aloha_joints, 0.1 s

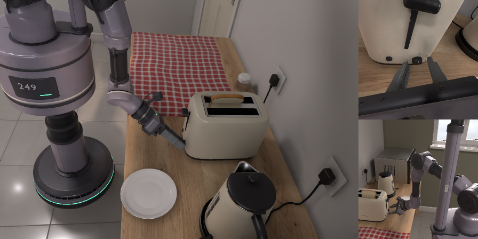R joints -52 69 111 145 64 -50, 329 495 41, 28 77 -58, 90 1 44, 42. Torso joints 218. Camera 926 351 764, -69 15 -71, 9 99 12
[-0.915, 1.205, 1.932, 2.529, 1.112, -0.873, 0.39, 0.218]

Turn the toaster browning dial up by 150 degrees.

[-0.915, 1.207, 1.931, 2.529, 1.113, -0.874, 0.04, 0.218]
